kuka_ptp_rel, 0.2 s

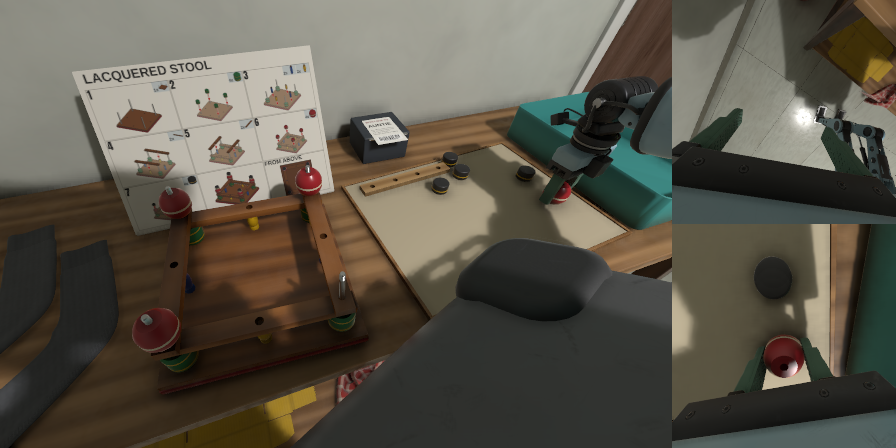R joints 116 104 -98 79 -87 78 -13, 281 -737 27, 0 0 -100, -20 -98 0, 46. L joints -16 72 69 118 89 -115 12, 303 548 156, 0 0 -100, 0 -100 0, 110. Torso joints 367. Base. Head -39 47. Camera 190 -50 468, 53 -43 -73, -63 -78 0

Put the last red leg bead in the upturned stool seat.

R: PTP_REL {A1 0.08, A2 0.45, A3 2.15, A4 0.67, A5 -0.56, A6 2.13, A7 0.35}
R: GRIP(36.0)
L: PTP_REL {A1 0.00, A2 -0.04, A3 0.01, A4 -0.03, A5 -0.03, A6 0.00, A7 -0.08}
